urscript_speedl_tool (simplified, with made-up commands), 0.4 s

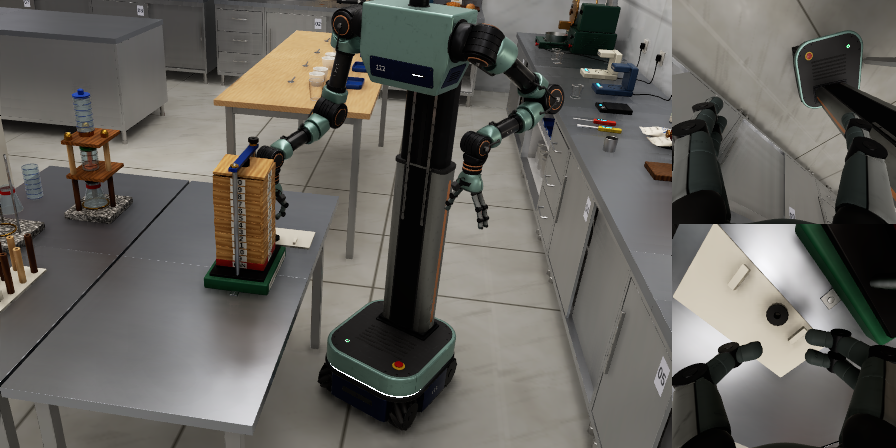R -181 1006 1979, 0 100 1, -76 0 -65, 42, tips 0 -30 130, 12 29 131, -12 29 130. L 449 878 1828, 0 100 0, -61 0 79, 126, tips 0 75 145, 12 -74 147, -12 -74 147. Base. Camera 1085, 2 45 89, 100 -4 0

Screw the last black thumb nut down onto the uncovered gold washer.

right: speedl(in_tool([0.032, -0.020, 0.039, -0.02, 0.01, -0.18]), a=5)
right: rq_move(170)
right: set_thumb([0.000, 0.000, 0.000])
right: set_index([0.000, 0.000, 0.000])
right: set_middle([0.000, 0.000, 0.000])
left: speedl(in_tool([0.000, -0.001, 0.000, 0.00, 0.00, 0.00]), a=5)
left: rq_move(0)
left: set_thumb([0.000, 0.000, 0.000])
left: set_index([0.000, 0.000, 0.000])
left: set_middle([0.000, 0.000, 0.000])
set_base([0.000, 0.000, 0.000])
